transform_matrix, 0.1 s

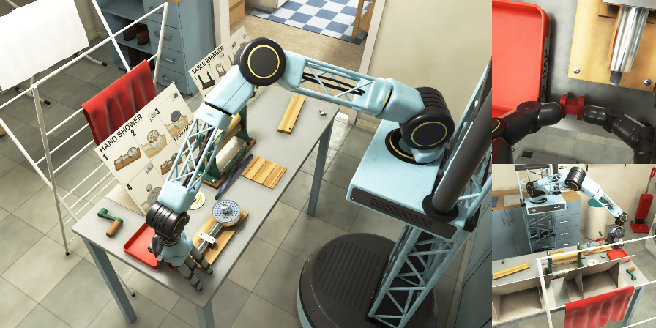R 576 564 33, 10 -4 -99, -99 -8 -10, 22, tips 0 -26 158, 30 106 171, 0 19 160, -30 102 174. Camera 64 1009 1160, 34 -60 -73, -87 -49 0
matrix: 0.076 -0.992 0.104 0.576 -0.996 -0.080 -0.043 0.564 0.051 -0.100 -0.994 0.033; gripper: 0.022; thumb: 0.000 -0.026 0.158; index: 0.030 0.106 0.171; middle: 0.000 0.019 0.160; ring: -0.030 0.102 0.174

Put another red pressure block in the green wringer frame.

matrix: 0.058 -0.993 0.103 0.577 -0.997 -0.063 -0.045 0.563 0.051 -0.100 -0.994 0.048; gripper: 0.007; thumb: 0.000 -0.022 0.156; index: 0.030 0.101 0.174; middle: 0.000 0.014 0.157; ring: -0.030 0.101 0.174
